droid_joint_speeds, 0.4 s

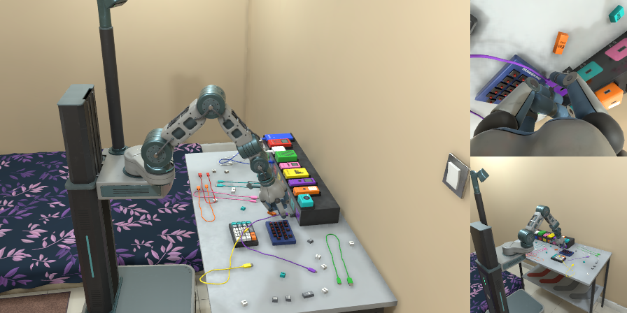R joints 59 -55 39 112 -6 7 -13, 611 -143 49, 39 7 -92, 90 17 40, 0, tips 0 21 128, 16 0 162, 0 -19 96, -13 0 161. Torso joints 589. Base. Camera 322 -1707 1115, 6 89 -46, 100 -6 2

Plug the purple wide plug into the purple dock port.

[0.02, 0.01, 0.05, -0.02, -0.05, -0.10, -0.02, 1.00, 0.000, 0.000, 0.000, 0.000, 0.000, 0.000, 0.000, 0.000, 0.000, 0.000, 0.000, 0.000, 0.000, 0.000, 0.000, 0.000]
